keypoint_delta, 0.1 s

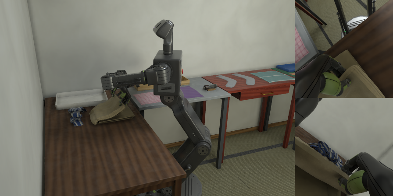R -264 786 2026, -51 84 -19, -79 -55 -28, 4, tips 16 41 123, 22 61 126, 4 59 126, -13 55 122, -28 54 109. L -200 785 1850, -50 85 -18, -80 -53 -28, 3, tips 21 -41 123, 21 -61 126, 4 -57 125, -13 -54 122, -28 -54 109. Base. Camera 899, 0 37 93, 100 1 0

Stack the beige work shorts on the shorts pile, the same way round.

R503503502495496498502501500t502525488i498481492m500491496r500497499l500500500 L504502501502502501495498498t498475488i500519493m500507497r501501500l500500500 B500500500
